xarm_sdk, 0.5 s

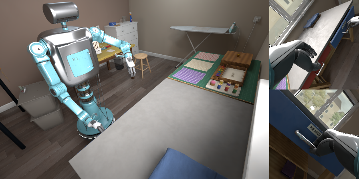R 570 -226 672, 65 -1 -76, 76 -1 65, 0, tips 14 41 124, 20 48 123, 5 48 122. L 505 196 953, 0 0 -100, -91 42 0, 34, tips 15 -23 124, 21 -71 125, 4 -71 125. Base. Camera 1135 -499 1461, -53 61 -58, 78 62 -7
right.set_servo_cartesian([570.3, -226.2, 671.6, 139.4, -0.1, 89.0])
right.set_gripper_position(0)
right.move_thumb(13.5, 41.0, 124.0)
right.move_index(19.8, 48.3, 123.4)
right.move_middle(4.9, 47.6, 121.6)
left.set_servo_cartesian([504.7, 196.4, 952.5, 179.8, 0.1, -114.9])
left.set_gripper_position(298)
left.move_thumb(14.9, -22.8, 124.3)
left.move_index(21.0, -71.4, 125.2)
left.move_middle(3.9, -71.5, 125.2)
base.move(0.0, 0.0, 0.0)

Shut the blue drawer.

right.set_servo_cartesian([589.8, -224.4, 678.6, 139.1, -0.2, 89.0])
right.move_thumb(19.1, 72.9, 107.8)
right.move_index(19.6, 33.5, 115.6)
right.move_middle(5.0, 44.7, 119.6)
left.set_servo_cartesian([504.8, 196.9, 952.5, 179.9, 0.0, -114.9])
left.set_gripper_position(300)
left.move_thumb(14.9, -22.8, 124.4)
left.move_index(21.0, -71.7, 125.1)
left.move_middle(4.0, -71.2, 125.1)
